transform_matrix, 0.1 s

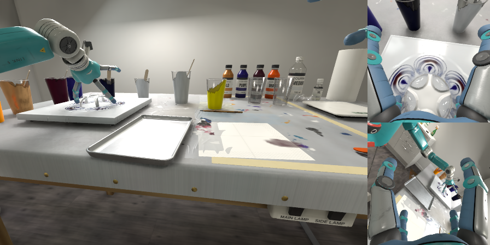R 441 -167 1010, -18 97 -17, 98 19 1, 126, tips 0 -73 123, 72 0 123, 0 72 123, -72 0 123. L 731 404 837, 78 13 -61, 54 -63 55, 126, tips 0 91 111, 89 0 112, 0 -89 113, -89 0 112. Camera 172 13 901, 94 13 -32, 14 -99 0
right matrix: -0.039 0.982 -0.184 0.441 0.164 0.188 0.968 -0.167 0.986 0.008 -0.169 1.010; gripper: 0.126; thumb: 0.000 -0.073 0.123; index: 0.072 0.000 0.123; middle: 0.000 0.072 0.123; ring: -0.072 0.000 0.123
left matrix: 0.311 0.544 0.779 0.731 0.764 -0.630 0.135 0.404 0.565 0.554 -0.612 0.837; gripper: 0.126; thumb: 0.000 0.091 0.111; index: 0.089 0.000 0.112; middle: 0.000 -0.089 0.113; ring: -0.089 0.000 0.112

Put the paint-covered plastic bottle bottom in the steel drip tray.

right matrix: -0.040 0.982 -0.184 0.441 0.164 0.188 0.968 -0.167 0.986 0.009 -0.169 1.010
left matrix: 0.311 0.544 0.779 0.727 0.765 -0.630 0.135 0.403 0.565 0.554 -0.612 0.837; thumb: 0.000 0.086 0.115; index: 0.085 0.000 0.116; middle: 0.000 -0.084 0.116; ring: -0.084 0.000 0.116
